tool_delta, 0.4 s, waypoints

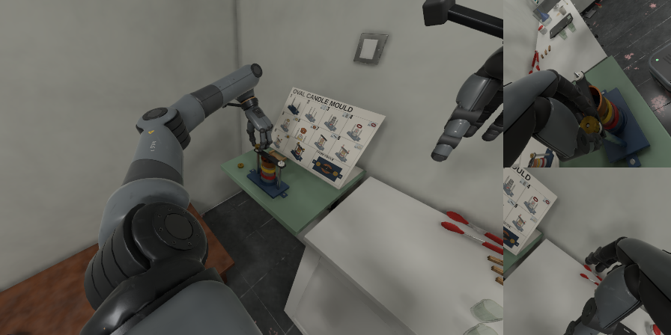R 305 149 253, 0 100 0, 77 0 64, 96, tips 17 -13 122, 29 106 123, 6 107 125, -18 107 121. L 24 391 615, 0 100 0, -70 0 71, 23, tips 17 -27 123, 25 -66 125, 6 -66 125, -14 -43 56. Camera 542, 0 63 78, 100 0 0

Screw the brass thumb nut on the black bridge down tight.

R500500500 L500500500500500500516t500508500i501492500m500491499r500501505
